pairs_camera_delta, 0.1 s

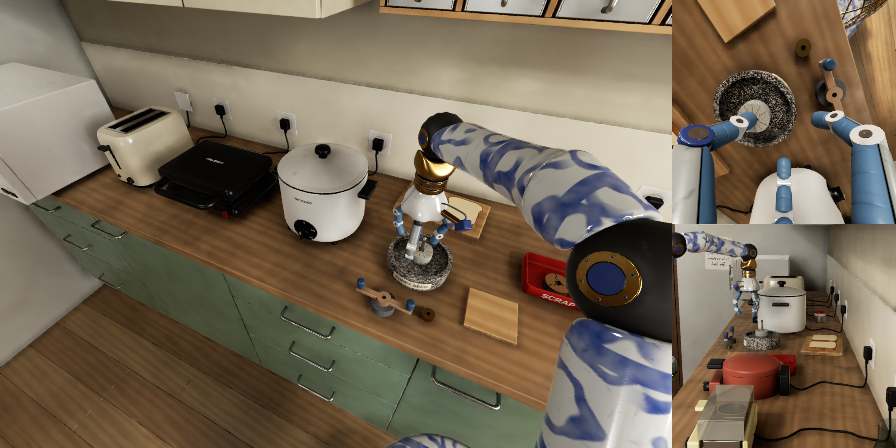R 177 37 663, 1 73 69, -100 7 -6, 70, tips 0 -43 147, 37 21 147, -37 21 147. Base. Camera 628, 0 -73 -69

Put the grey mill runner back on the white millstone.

position x=-35 y=+33 z=-23 rotation rx=-0.4 ry=-0.1 rz=+0.1 grip=-1 thumb thumb_x=+0 thumb_y=+0 thumb_z=+0 index index_x=+0 index_y=+0 index_z=+0 middle middle_x=+0 middle_y=+0 middle_z=+0
